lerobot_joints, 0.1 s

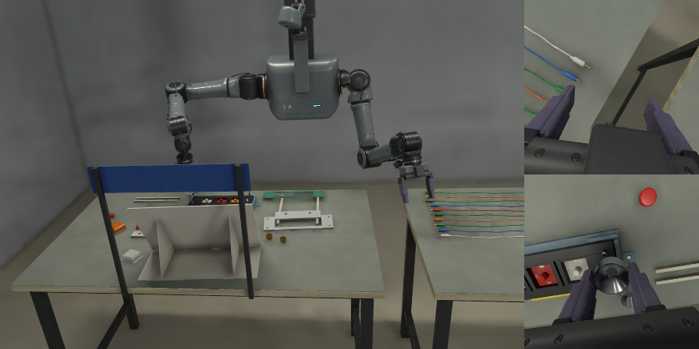R joints 92 89 -108 110 -75 -6 -70, 338 -505 101, 0 0 -100, 0 -100 0, 43. L joints 19 6 20 105 -4 -99 3, 553 435 150, 39 15 -91, 34 -94 0, 94. Torso joints 428. Base. Camera 2129 103 958, -90 -14 -40, -12 99 -7
{"right_j1.pos": 92.2, "right_j2.pos": 89.1, "right_j3.pos": -107.8, "right_j4.pos": 110.4, "right_j5.pos": -75.4, "right_j6.pos": -5.6, "right_j7.pos": -69.6, "right_grip.pos": 45, "left_j1.pos": 18.8, "left_j2.pos": 5.9, "left_j3.pos": 20.4, "left_j4.pos": 104.6, "left_j5.pos": -4.2, "left_j6.pos": -99.4, "left_j7.pos": 2.7, "left_grip.pos": 100, "t1.pos": 427.8, "forward.pos": 0.0, "left.pos": 0.0, "turn_left.pos": 0.0}

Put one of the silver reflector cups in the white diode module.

{"right_j1.pos": 89.6, "right_j2.pos": 87.0, "right_j3.pos": -107.9, "right_j4.pos": 117.9, "right_j5.pos": -73.9, "right_j6.pos": -8.3, "right_j7.pos": -60.5, "right_grip.pos": 35, "left_j1.pos": 18.8, "left_j2.pos": 5.9, "left_j3.pos": 20.4, "left_j4.pos": 104.6, "left_j5.pos": -4.2, "left_j6.pos": -99.4, "left_j7.pos": 2.7, "left_grip.pos": 100, "t1.pos": 427.8, "forward.pos": 0.0, "left.pos": 0.0, "turn_left.pos": 0.0}
